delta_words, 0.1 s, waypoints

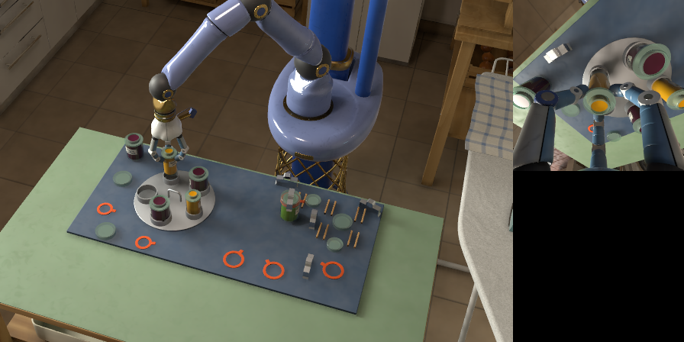R -216 1417 1446, 0 100 0, 14 0 -99, 35, tips 0 -25 146, 23 14 146, -22 13 146. Base. Camera 1537, 2 72 70, 100 -3 0

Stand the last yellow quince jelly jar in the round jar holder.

R down 2 tipaway 0 close 15t500520490i474485486m526486486 B500500500
